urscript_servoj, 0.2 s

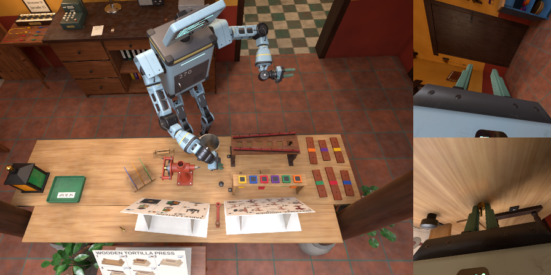R joints 60 11 -26 52 -134 68 134, 645 -157 17, 30 42 -86, -81 58 0, 14. L joints 41 79 -67 107 -24 -95 -146, 401 645 181, 48 88 2, 0 3 -100, 42. Torso joints 479. Base. Camera 1167 -529 1454, -45 25 -86, 55 83 -5
servoj([1.0421, 0.1851, -0.4468, 0.9150, -2.3355, 1.1840, 2.3461]) # right
rq_move(222) # right
servoj([0.7170, 1.3784, -1.1613, 1.8622, -0.4169, -1.6525, -2.5449]) # left
rq_move(159) # left
set_torso([0.479])
set_base([0.000, 0.000, 0.0000])

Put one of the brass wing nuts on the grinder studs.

servoj([1.0492, 0.1968, -0.4479, 0.9649, -2.3363, 1.2253, 2.3793]) # right
rq_move(253) # right
set_base([0.000, 0.000, -0.0001])
